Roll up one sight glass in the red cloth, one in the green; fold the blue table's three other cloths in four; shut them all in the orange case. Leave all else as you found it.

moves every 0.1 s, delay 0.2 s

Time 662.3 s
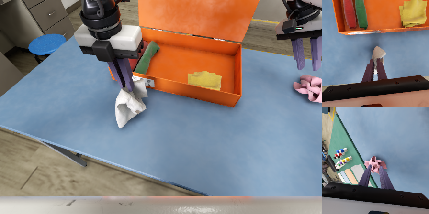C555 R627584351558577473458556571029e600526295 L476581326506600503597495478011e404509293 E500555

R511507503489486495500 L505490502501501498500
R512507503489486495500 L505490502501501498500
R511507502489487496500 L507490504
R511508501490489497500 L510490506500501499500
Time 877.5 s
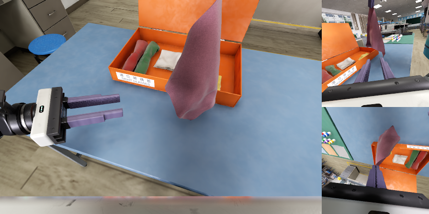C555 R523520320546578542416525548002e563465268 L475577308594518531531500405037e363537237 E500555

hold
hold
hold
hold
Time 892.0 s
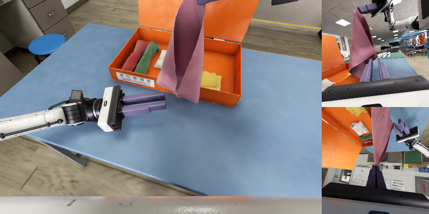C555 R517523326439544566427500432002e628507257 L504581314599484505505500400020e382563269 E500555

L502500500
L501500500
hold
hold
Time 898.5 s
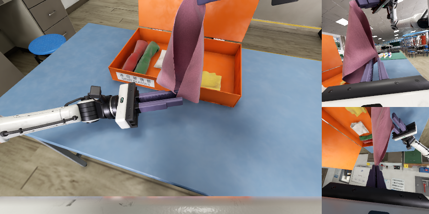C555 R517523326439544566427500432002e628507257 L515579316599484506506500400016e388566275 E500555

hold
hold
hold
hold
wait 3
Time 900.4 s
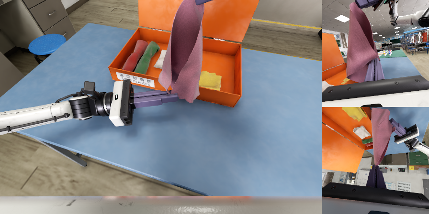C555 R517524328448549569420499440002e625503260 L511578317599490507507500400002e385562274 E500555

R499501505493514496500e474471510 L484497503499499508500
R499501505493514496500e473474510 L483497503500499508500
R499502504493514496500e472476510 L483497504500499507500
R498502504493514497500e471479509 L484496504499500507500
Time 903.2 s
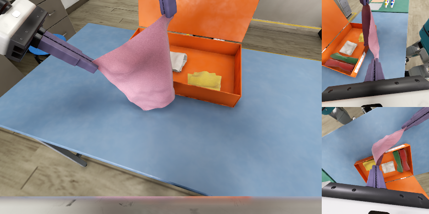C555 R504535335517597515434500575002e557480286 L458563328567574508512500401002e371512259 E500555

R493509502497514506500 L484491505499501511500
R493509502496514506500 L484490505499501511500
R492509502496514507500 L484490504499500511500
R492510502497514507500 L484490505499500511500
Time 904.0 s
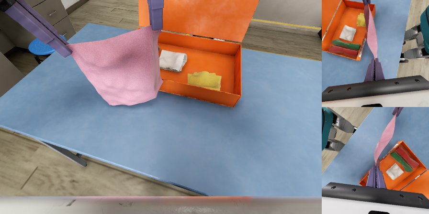C555 R497543337500600500474499597002e556488291 L442554332537593504510500401002e380500265 E500555

R493509502499510506500 L487492503499501511500
R495507501499507504500 L491495502499500508500
R497505501499505503500 L495497501500500505500
R498502501 L497499501
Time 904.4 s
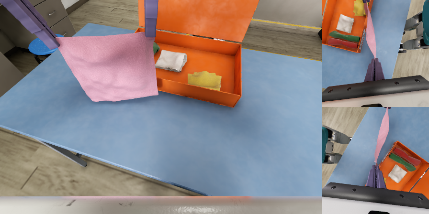C555 R494548338491600499489500599002e559490293 L437551333522597502509500400002e384495267 E500555

hold
hold
hold
hold
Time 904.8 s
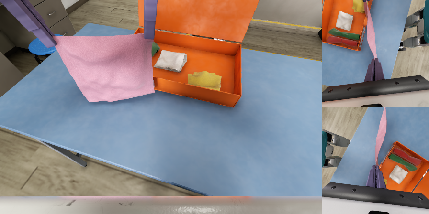C555 R493548338489599499491500600002e559490293 L436550333520598502509500400002e385494268 E500555

hold
hold
hold
hold
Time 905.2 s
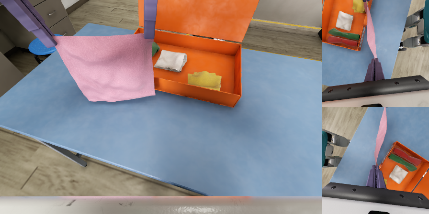C555 R493548338489599499491500600002e559490293 L436550333520598502509500400002e385494268 E500555

hold
hold
hold
hold
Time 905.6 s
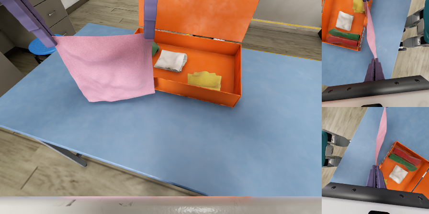C555 R493548338489599499491500600002e559490293 L436550333520598502509500400002e385494268 E500555

hold
hold
hold
hold
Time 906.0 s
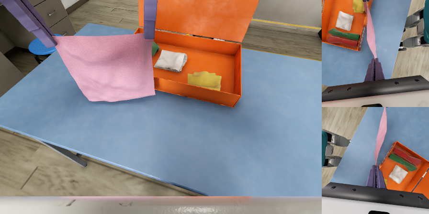C555 R493548338489599499491500600002e559490293 L436550333520598502509500400002e385494268 E500555

hold
hold
hold
hold
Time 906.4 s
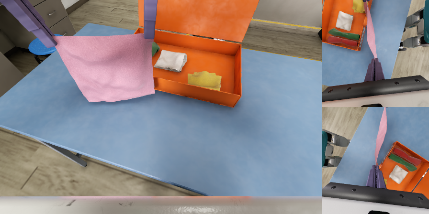C555 R493548338489599499491500600002e559490293 L436550333520598502509500400002e385494268 E500555

hold
hold
hold
R500501501 L500501501
R500502501 L500503502
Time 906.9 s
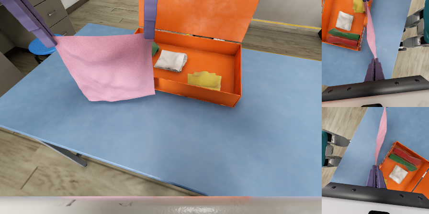C555 R493548338489599499491500600002e559490293 L436550333520598502509500400002e385494268 E500555

R501505502501500500500e500497498 L500506502
R501507502e501498498 L500508502e500500499
R501509500502500500500e506500500 L500511500502500500500e497501496
R502513497503500500500 L501514497503500500500
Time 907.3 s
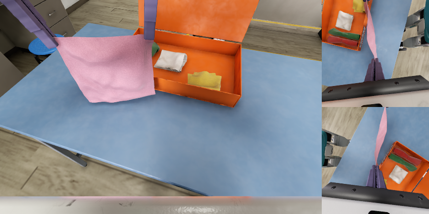C555 R493549339490599499491500600002e559490293 L436552334520598502509500400002e385495268 E500555

R501516492505500500500 L501516492504500500500
R501517488505501500500 L501517488505500500500
R501517485505501501500 L501517485505500500500e482517486
R502517484505500501500 L501518484505500500500e483519487
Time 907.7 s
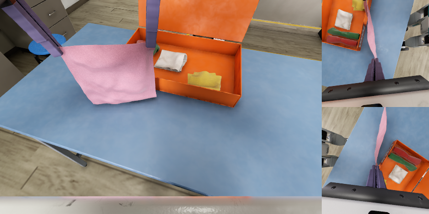C555 R494556337490599505491494599002e565488292 L437558332520598507509505401002e380497264 E500555

R502518483504500500500 L501518483504500500500
R502518481503500500500 L501517481504500501500
R502517481503500501500 L502517481503500501500
R502518481503500501500 L503517481502500500500
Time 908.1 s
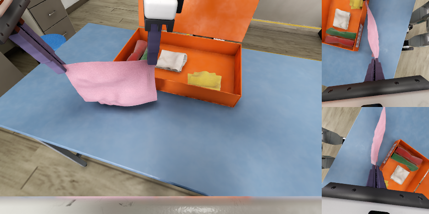C555 R495564330489599512491487599002e570486290 L437566325520597514509513401002e374504258 E500555

R502519481501500500500 L502518481e490518491
R502518481 L501519481
R502518482498500500500e499499499 L501519481498500500500
R502519481497500500500 L502518480
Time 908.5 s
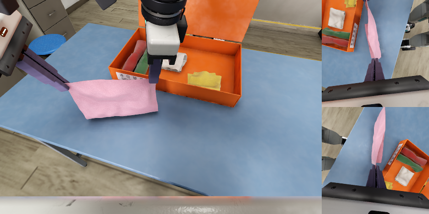C555 R495571322488598515491484598002e572485289 L438573317519597517509515402002e370509254 E500555

R502519481497500500500 L502518481497500500500
R502519480497500499500 L502519481497500499500
R502519481497500499500 L501519481496500499500e495516495
R501519482496500500500 L501518481496500500500e496513496
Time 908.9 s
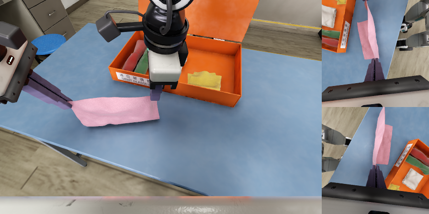C555 R496579314489599512491487599002e572485289 L439581309519597514509513401002e368514251 E500555

R501518483495500500500 L501517483495500500500
R502517484494500500500 L502517484495500500500
R502517484494500500500 L502517484494500499500
R502517484494500499500 L501516484494500499500
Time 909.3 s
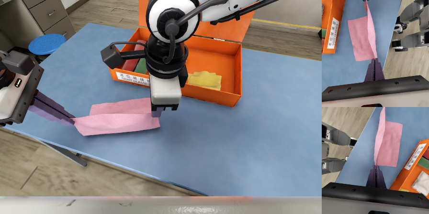C555 R497587306489599506491493599002e571488291 L439589301520598508509507401002e366519249 E500555

R501515486495500499500 L501515486495500500500
R501513488495500499500 L501513488496500500500e499508501
R501509491496500500500 L501509491496500500500
R500505495 L500505495
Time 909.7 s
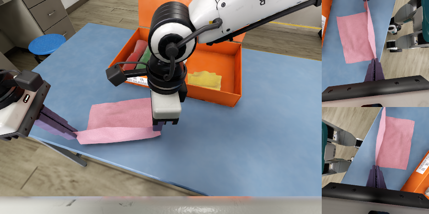C555 R498595299490599497491502600002e570493294 L440597293521598499509498400002e366522249 E500555

R500502498 L500502498
hold
hold
hold
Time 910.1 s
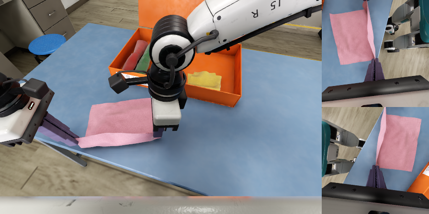C555 R498597297490599494491505599002e570494295 L440599291521598497509495401002e366523250 E500555

R500500502499500500500 L500499501499500499500
R499500504 L500499503
R499499507498500500500 L499499506498500500500
R498498509497500500500 L499499508498500500500
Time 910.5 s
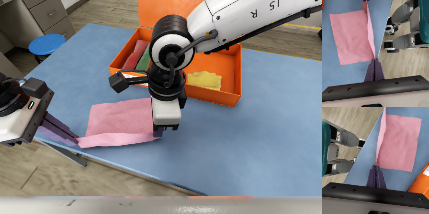C555 R498597298490599493491506599002e570494295 L440599292522598496509494401002e366523250 E500555

R498499512497501500500 L498499510497500500500
R498499515497501499500 L498498512497500500500
R498499516496500499500 L497498513496500500500
R497499516496500500500 L498499513496500499500
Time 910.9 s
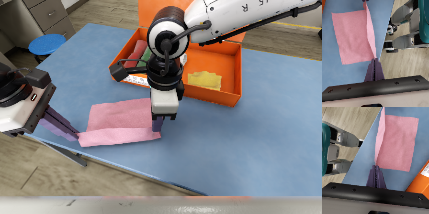C555 R497596303491599489492510599002e570498297 L439598296522597492509490401002e367521254 E500555

R497500516496500500500 L498500513496500499500
R498500517496500500500 L498500513496500500500
R498501517496500500500 L498501514496500500500
R498502517496500499500 L498501514496500499500
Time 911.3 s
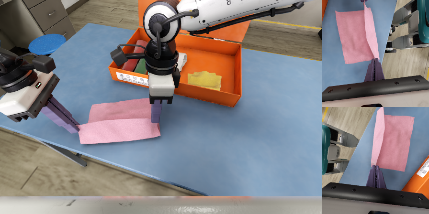C555 R496596309491598483491516598002e569502299 L438598301523596486509484402002e369520258 E500555

R497503517495500499500 L497502514496500499500e509496515
R497503517495500500500 L497502514495500500500e510494516
R498503517496500500500 L498502514495500500500
R498503517497500500500 L498503512496500500500
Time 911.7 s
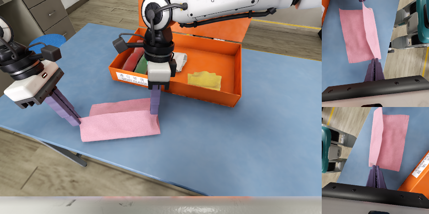C555 R495597317492597475491524597002e565510302 L437598308523595479508477403002e374518267 E500555

R497504516 L498503512497500500500
R497505515 L498504512496500500500
R498506515 L498505512496500499500
R499506514501500500500e490504501 L498505511497500499500
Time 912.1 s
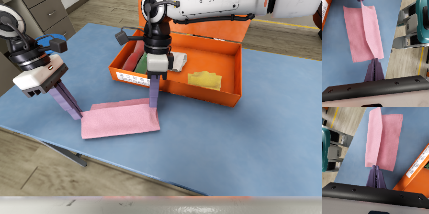C555 R494599324492596472491527596002e560514304 L436600314523593473508470405002e378518273 E500555

R499506514 L498505511497500500500
R498505514502500500500 L498505511497500500500
R498505512 L499505510497500500500
R499504510 L499504508497500500500
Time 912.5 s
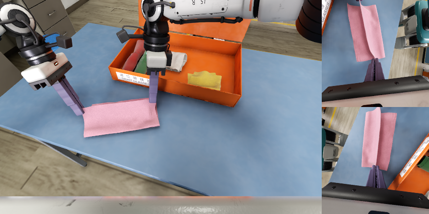C555 R493601330492596473491526596002e557516304 L436602318524592469508466406002e381519277 E500555

R499503507501500500500 L499502506
R499502504 L499501503
R500501502 L500501501
hold
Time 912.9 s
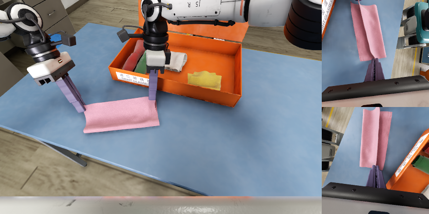C555 R492602334492596475491524597002e554518304 L435603321524591466508463408002e384521281 E500555

R500500500 L500500500499500500500
L500500500
hold
hold
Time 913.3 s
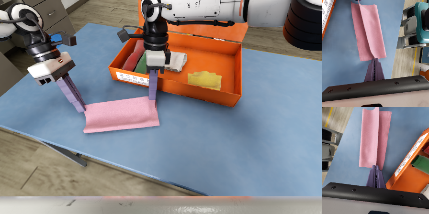C555 R493603334492596475491524597002e554519304 L435603321524591465508462408002e384521281 E500555

hold
R500501500 L500501501
R500502501 L500501502
R500504501502500500500 L500503504499500500500
R500505501503500500500 L500504506
R501506502503501500500 L500505508499500500500
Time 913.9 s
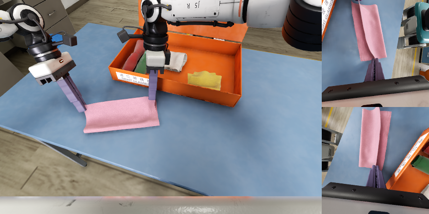C555 R492603334492597475491524597002e554519304 L435604322524590465508462408002e385521282 E500555

R501506503503501501500 L500506508499500500500
R500507503504500501500 L500506508499500500500
R500507503503500500500 L500505508499500500500
R500506503502500500500 L500506507
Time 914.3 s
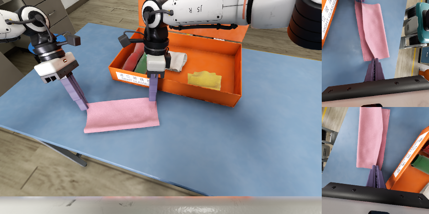C555 R493606335491598480492519598002e556519304 L435606325524590463508460408002e388523285 E500555

R499506504 L499506507
R499506504 L500505505
R499505503 L500505504
R500503502
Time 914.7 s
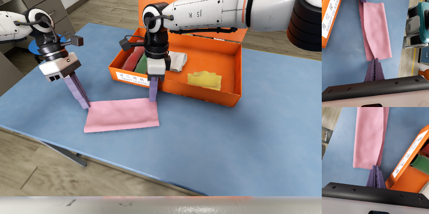C555 R492609337491598483492516598002e556519304 L435608328524589463508460409002e390525288 E500555

R500502502 L500502502
hold
L500500500499500500500
hold
